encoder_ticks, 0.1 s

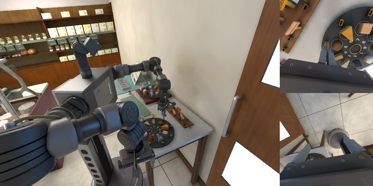R joints 136 51 -130 129 -72 20 -137, 410 -360 1142, 0 0 -100, -88 -47 0, 110. L joints 94 29 -115 105 -67 -2 -46, 495 223 945, 0 1 -100, -51 -86 -1, 4. Torso joints 826. Base. Camera 519 -637 1667, -21 84 -50, 98 19 -9
3596,2633,566,3514,1233,2272,484,110,3122,2379,735,3241,1287,2023,1521,4,826,0,0,2048

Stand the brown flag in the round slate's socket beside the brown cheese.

3597,2633,566,3515,1233,2272,484,110,3118,2380,734,3240,1289,2020,1525,4,826,0,0,2048
